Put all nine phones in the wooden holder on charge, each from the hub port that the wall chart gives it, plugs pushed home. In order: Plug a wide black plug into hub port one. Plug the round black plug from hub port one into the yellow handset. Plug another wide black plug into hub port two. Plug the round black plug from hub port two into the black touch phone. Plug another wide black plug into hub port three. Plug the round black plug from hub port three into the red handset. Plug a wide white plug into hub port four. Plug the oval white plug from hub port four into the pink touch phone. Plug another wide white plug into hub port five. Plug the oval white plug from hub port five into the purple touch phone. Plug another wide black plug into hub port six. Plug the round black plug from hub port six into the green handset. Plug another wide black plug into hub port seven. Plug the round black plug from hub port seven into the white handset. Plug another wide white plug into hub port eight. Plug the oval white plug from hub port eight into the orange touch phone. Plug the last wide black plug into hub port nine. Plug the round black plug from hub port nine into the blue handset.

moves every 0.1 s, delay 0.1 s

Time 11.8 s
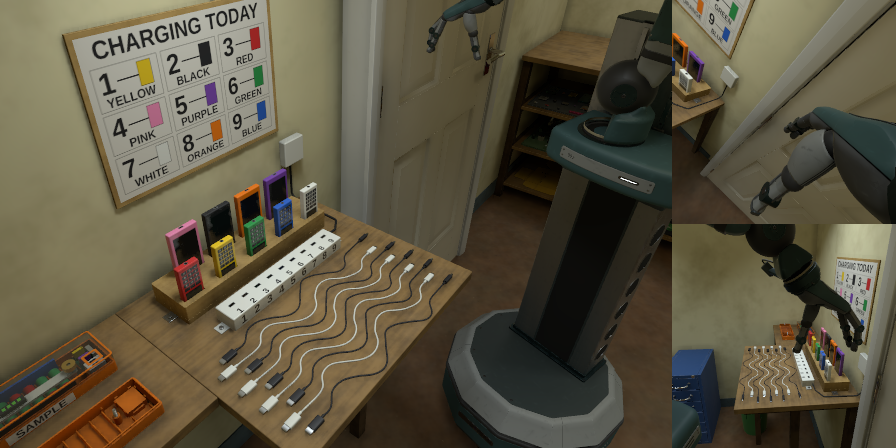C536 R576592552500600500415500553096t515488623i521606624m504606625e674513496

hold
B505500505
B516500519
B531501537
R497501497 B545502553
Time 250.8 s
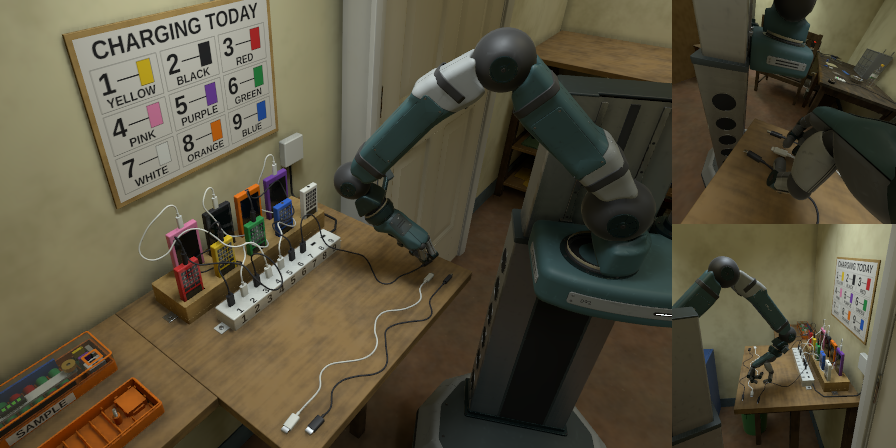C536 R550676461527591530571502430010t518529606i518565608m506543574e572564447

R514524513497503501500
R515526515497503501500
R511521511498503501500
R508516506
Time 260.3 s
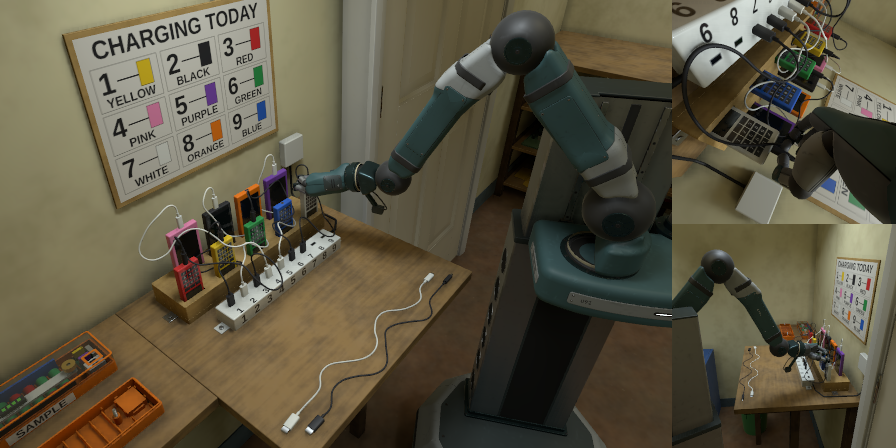C536 R488652503456531584411498455000t516537606i519555609m507545562e580559453

Rt502494502i499507499m500500508
Rt501493502i499509499m500500508
Rt501492502i499509500
Rt500496499m500499503
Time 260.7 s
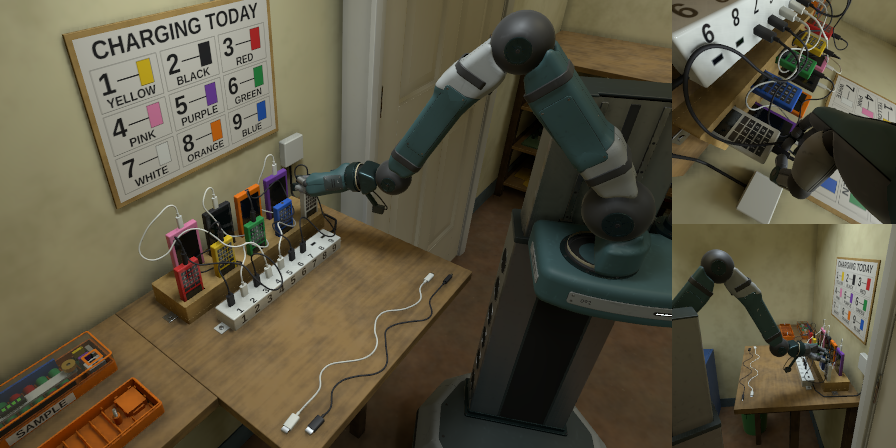C536 R488653503456531585411498455004t517533607i518561607m507544571e580559453

Rt500499499i500502501m500500502
Rt500501499
R501499499t499495500i499505500
R511493491i499506500
R521487481499499500500i499504500
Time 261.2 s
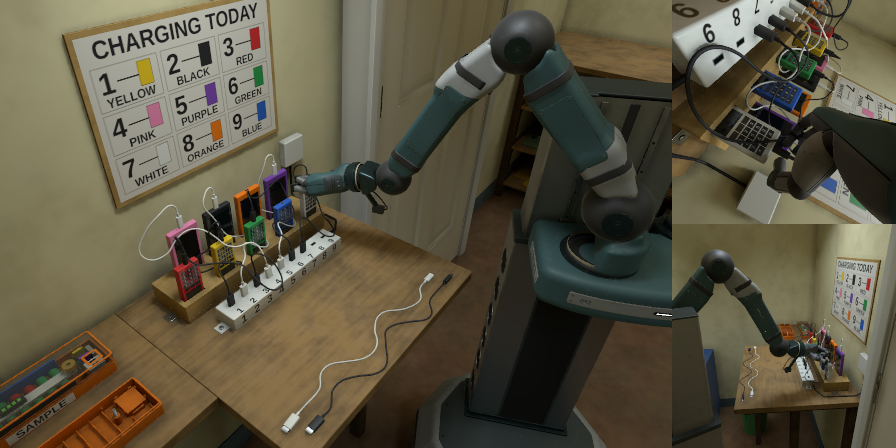C536 R488653503456531585411498455011t517529606i518566608m507544574e580559453

R522487467492498501500
R516492456483498503500i500499500
R507499451476499503500
R501506449472500503500
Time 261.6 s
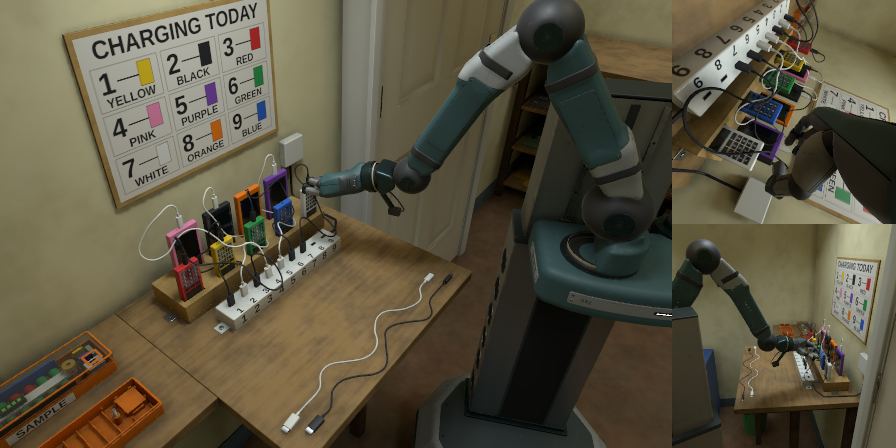C536 R496648490454539579412491453017t517525606i517570608m507544574e588552447

R498509448471500502500
R497509447471501501500
R497509447471501500500
R497510446471502499500
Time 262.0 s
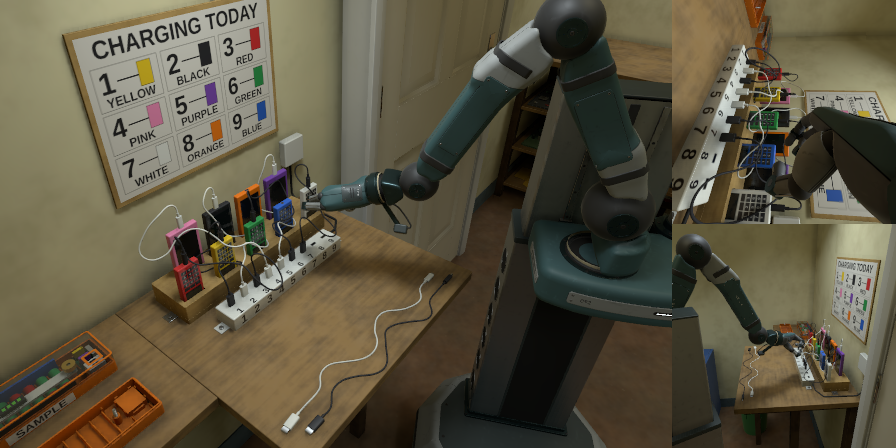C536 R496652471452563561413473460017t517524606i517570608m507544574e592549440

R497511445471502498500
R497511445471503497500
R497510445472504496500
R497511444472504495500
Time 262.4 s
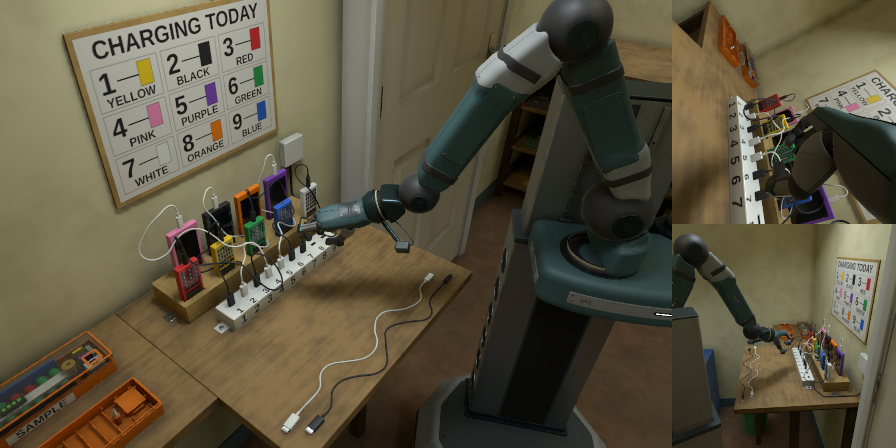C536 R495658445456585528410460480017t517524606i517570608m507544574e591549435

R497512443472505494500
R496512443473506493500
R496512443473507492500
R497512443474507491500
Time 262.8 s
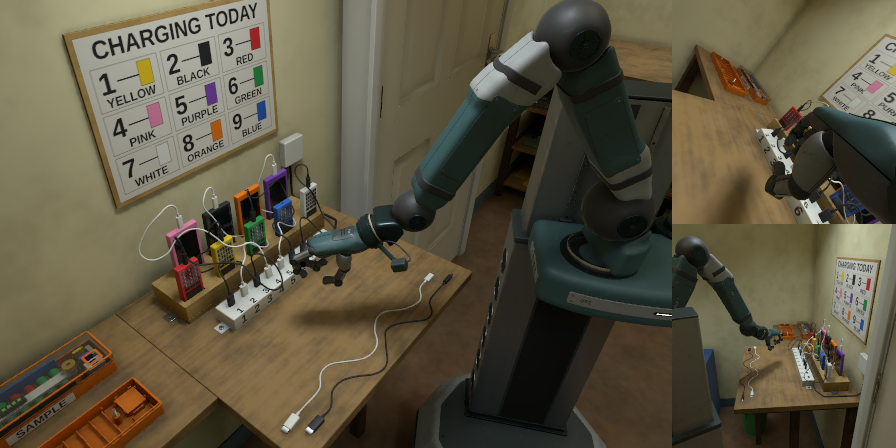C536 R494663421465593494407465503017t517524606i517570608m507544574e588550429

R498513443475508490500
R497513444476508490500
R497514448479508490500
R498514454483507491500
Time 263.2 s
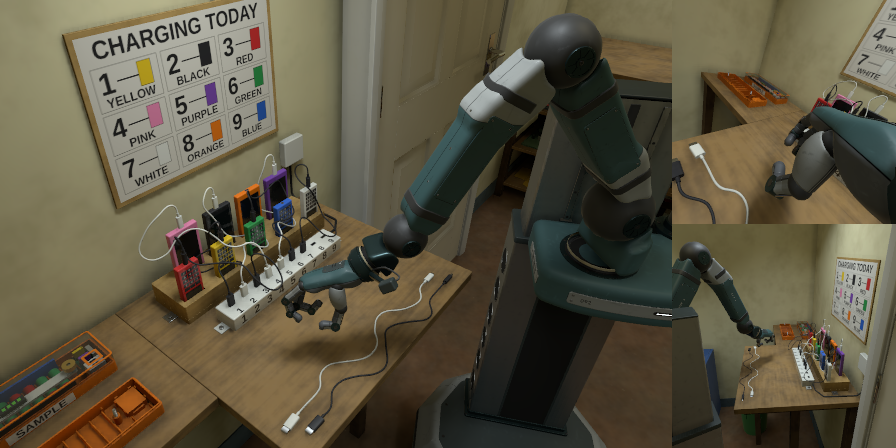C536 R493668397475590464404483523017t517524606i517570608m507544574e582554422

R498514465489504494500
R498515475494501497500
R498513485
R498511491499499500500
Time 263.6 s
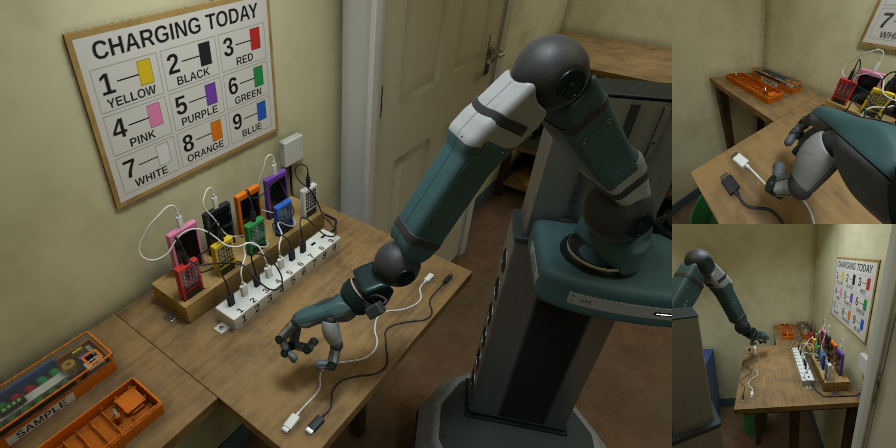C536 R492674382481585450405497531017t517524606i517570608m507544574e577559415

R499506495
hold
hold
hold
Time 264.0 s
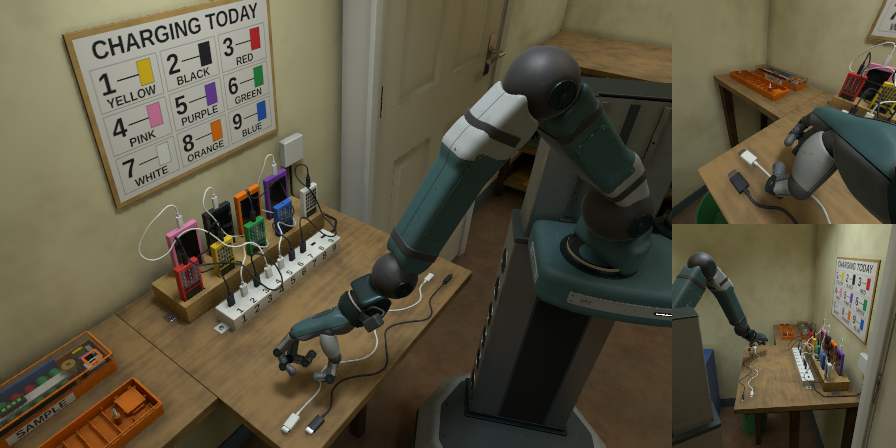C536 R492677379481584449405497531017t517524606i517570608m507544574e575561414

R496508490499499500500
R493516479498499499500
R493520476497499499500
R494517479497499499500
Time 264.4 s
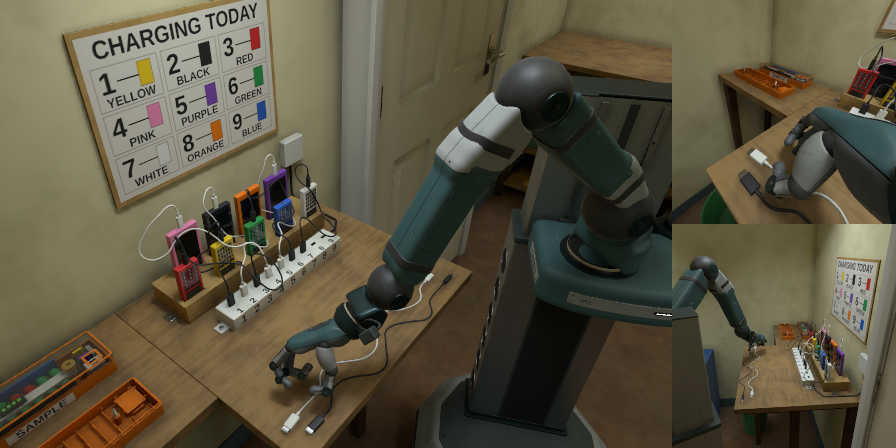C536 R490682374483583447404499529017t517524606i517570608m507544574e572564411

R495514483498499500500
R496511487
R497509491499499500500
R499508495
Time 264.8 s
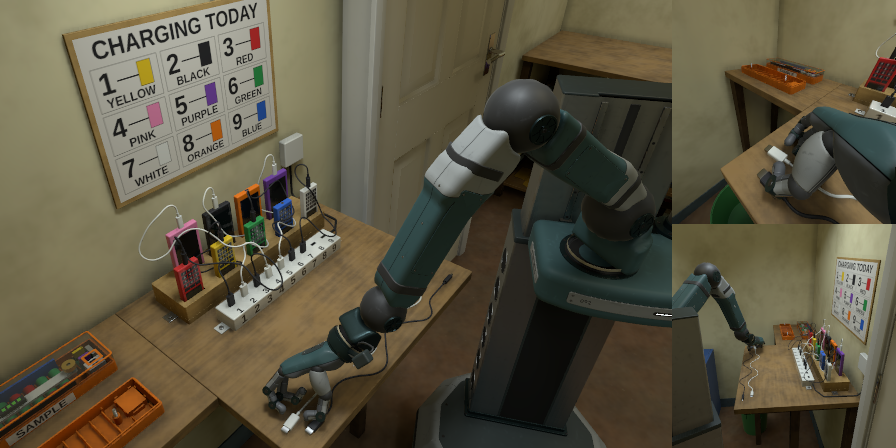C536 R488687367484582445404500528017t517524606i517570608m507544574e568571407

R500506497
R500508499
hold
hold
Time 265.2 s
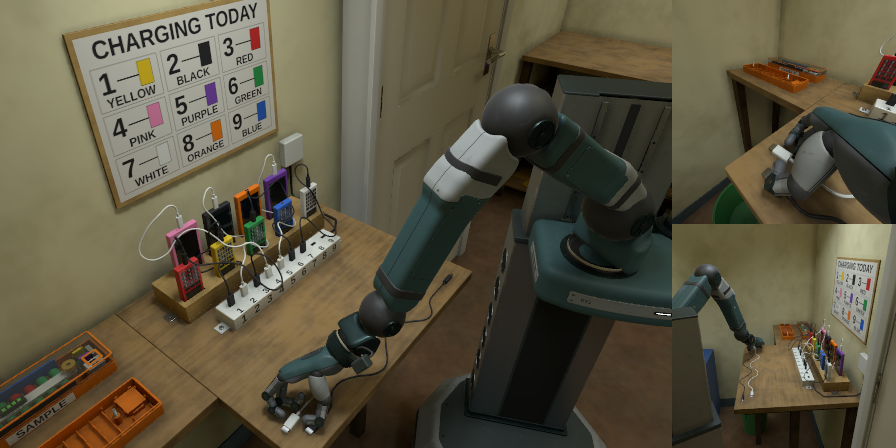C536 R488688366484582445404500528016t518525605i517570608m507544574e567572406

Rt498499502
hold
Rt497498503
Rt498503502i501495500
hold
Rt499504501i501495500
Ri500495500
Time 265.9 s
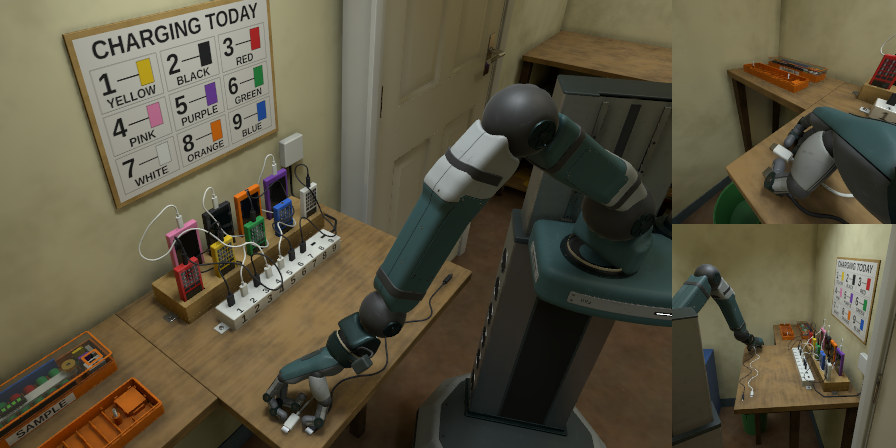C536 R488688365485582445404501528012t519528606i518566608m507544574e567572406

Ri500495500
Rt498502501i501495500
Rt498503501i501495500
Rt497503501i500495500
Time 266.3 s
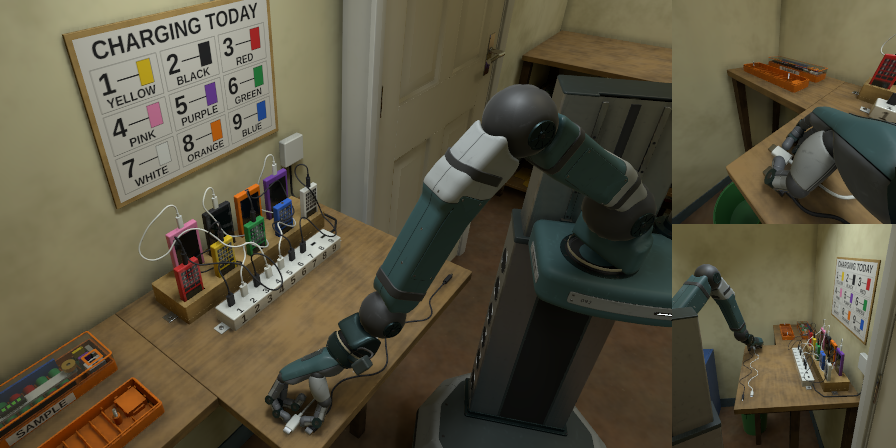C536 R488688365484582445404501528007t520530606i518561608m507544574e567572406

Rt497504501i500495500
Rt497501500i500498499
Rt498504498i501496497m500500498
Rt498507496i501494495m500500497
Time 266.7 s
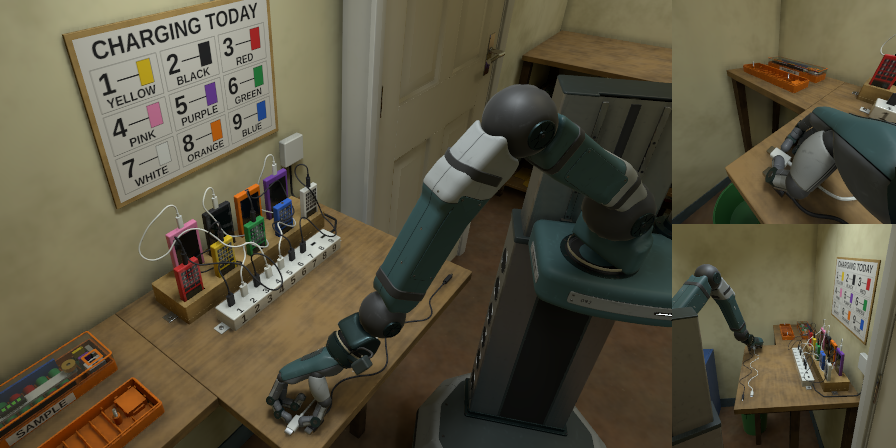C536 R488688365484582445404500528005t520531607i518558609m507544574e567572406

Rt498508496i502493496m500500497
Rm500500497
Rm500500497
Rm500500497
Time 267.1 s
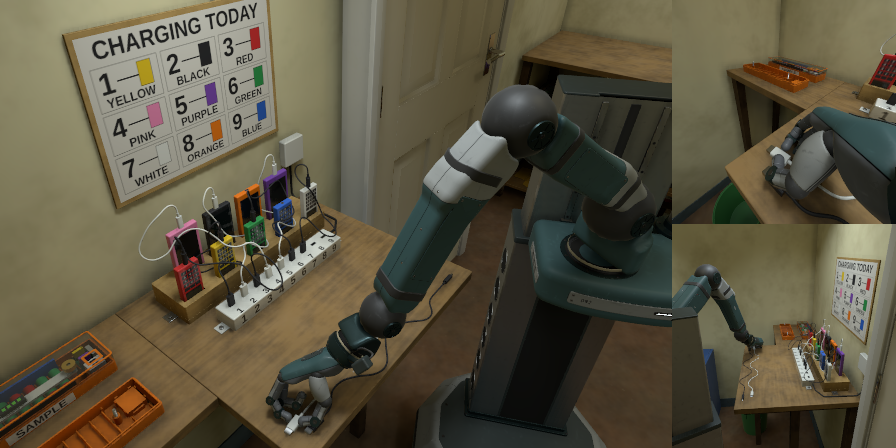C536 R488688366484582445404500528004t521532607i519558607m507544571e567572406

hold
Rm500500497
R500500501
R500494501
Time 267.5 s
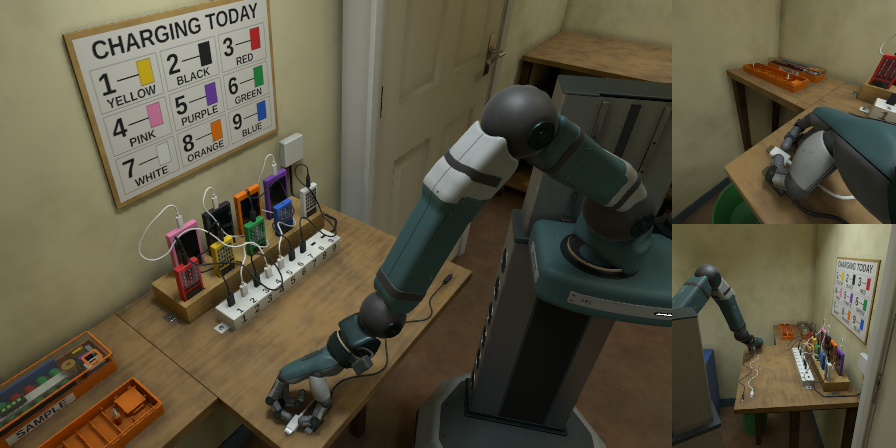C536 R488688366484582445404500528004t522532607i520558608m507544567e567572406

R499486500m500500497
R500479501501499501500t499505498i500494498
R500477504505496503500t500503500i500496500m500500497
R500479509510492506500t499500503i499500503m499499510
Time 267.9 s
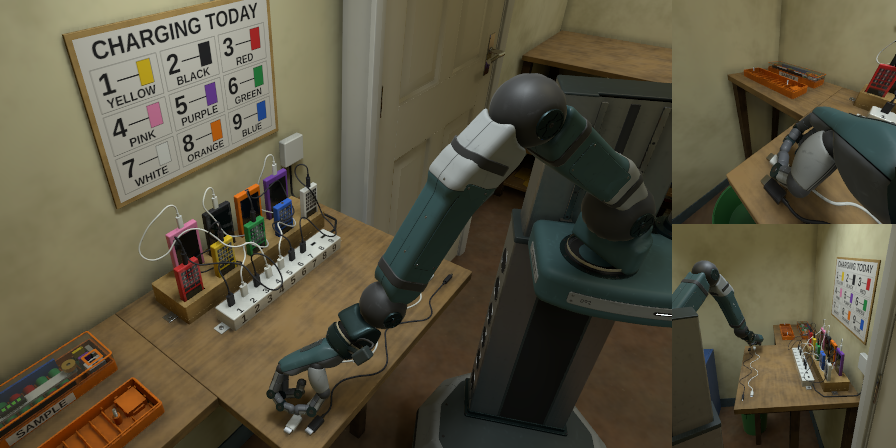C536 R488682366484582446404499527000t519538604i520551605m507544564e570569407

R500484513515487509500t499501503
R500490513516487509500t499503502
R500496508510492506500t500504500m500501503
Rt500501499i500498499
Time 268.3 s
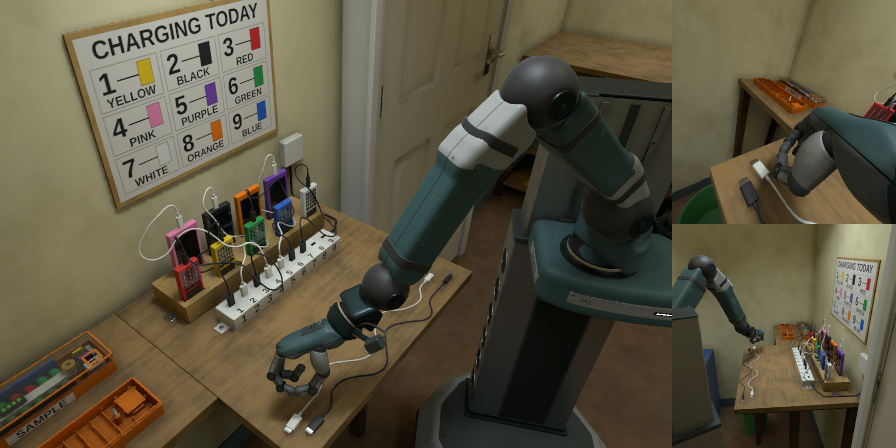C536 R487676372482590460402484509000t518539607i519552608m506543574e573564410

Rt500502498i500497498m500501498
R500500499t500501499m500500498
R499503494496502498500t500498500i500502500
R497506487493505496500t500491501i499511501m500500501
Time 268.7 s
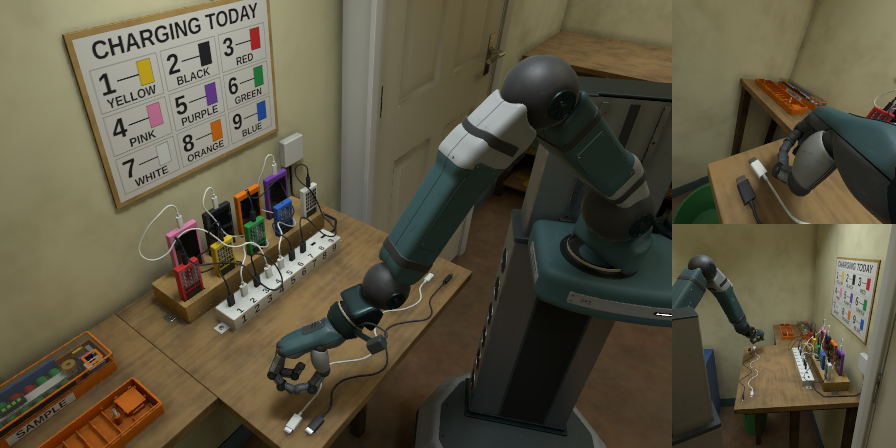C536 R487676372481590460402483509000t518540606i519552607m506543572e574564410

R496508484491506494500t500489499i498516500m500500502
R496507484491506494500t499488500i498514500
R497507485491506495500t500492501
R497506486492505496500t500496501
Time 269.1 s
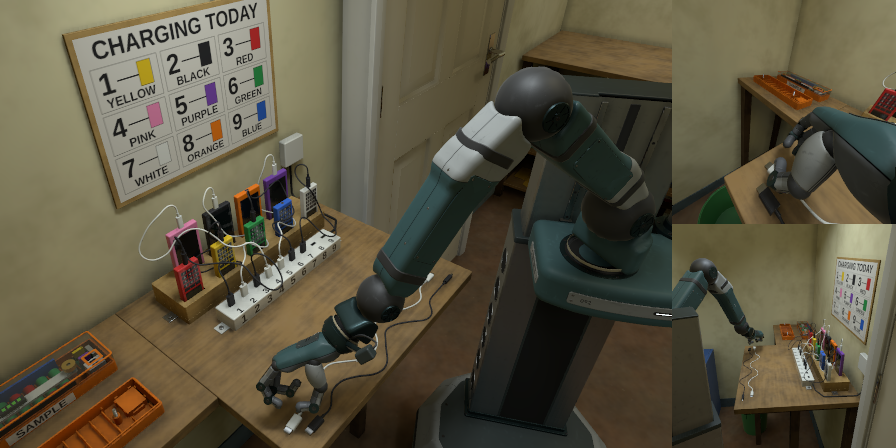C536 R486679366484586452402492517010t517530606i518566608m506543574e571567408

R497505489494505496500
R498505492496503497500
R499508495497502498500
R500512498
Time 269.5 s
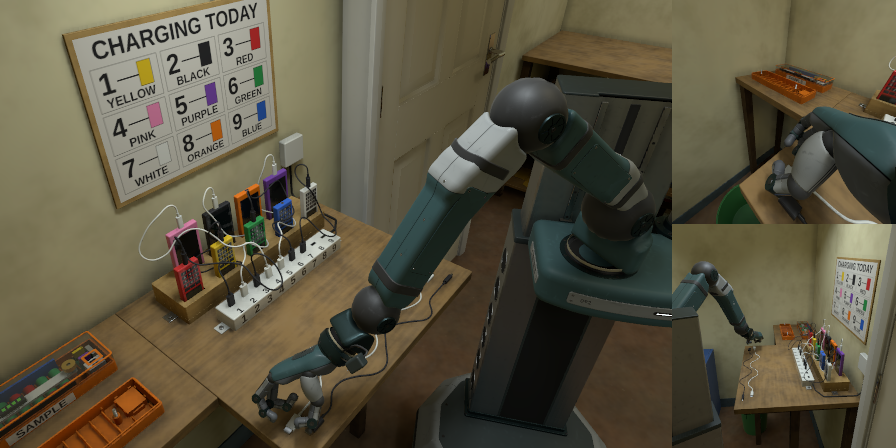C536 R485682360486582445403500525015t517526607i517568608m506543574e570569405

R500514500500500500500
R500512500
R500511500
R501508501
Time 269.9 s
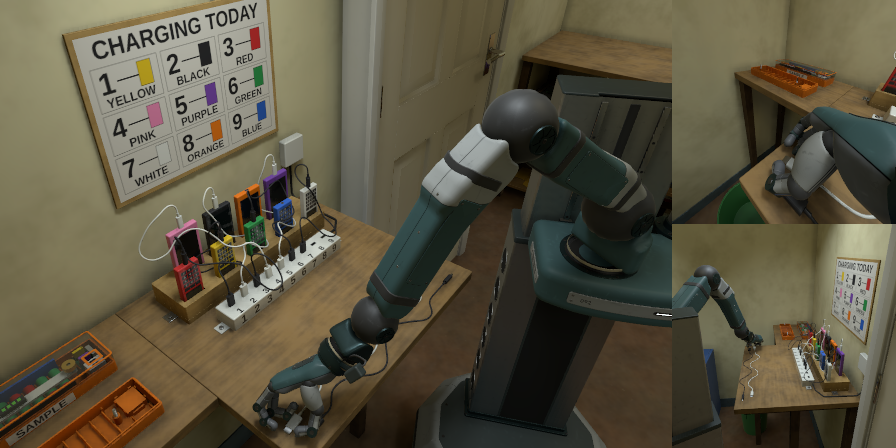C536 R485687360486582445403500525015t517526607i517568608m506543574e567573404

R502505504
R504502507500501500500
R505500509
R505500510500501500500
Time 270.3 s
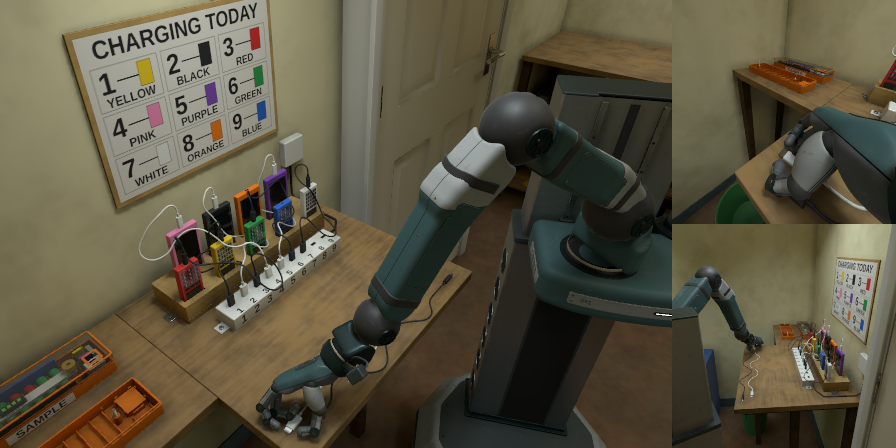C536 R486689361486582445403500526015t518526607i517568608m506543574e566574404

R506500511500502500500t499499499
R506500511
R503501507
R500503501
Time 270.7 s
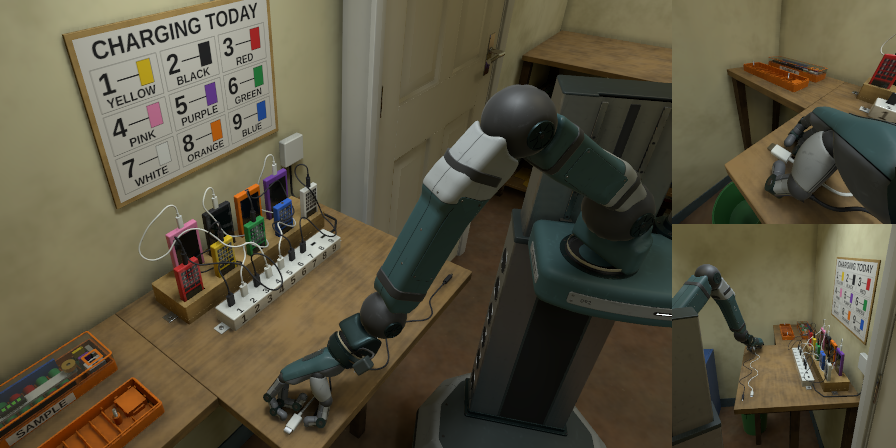C536 R488689366484582445404500528016t517525606i517568608m506543574e567572406

hold
R500502499
Rt499500501
hold
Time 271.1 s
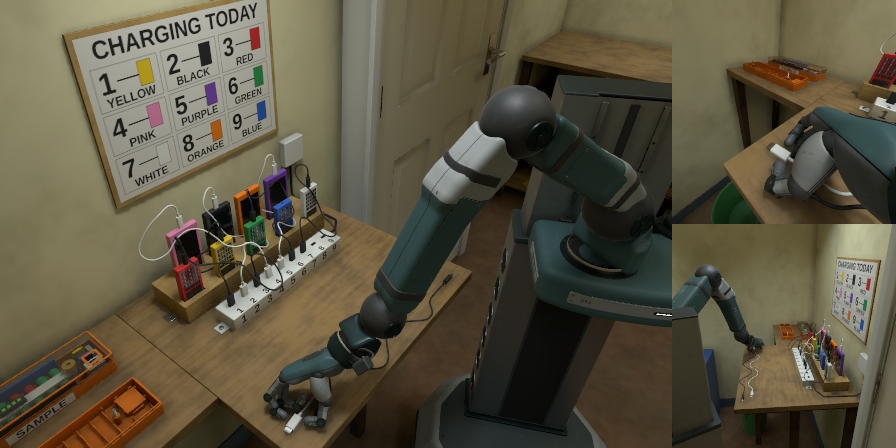C536 R488689366484582445404500528016t517525606i517568608m506543574e567572406

hold
Rt499501500
Rt499504500i500497500
Rt500505500i501495500
hold
Ri501495500
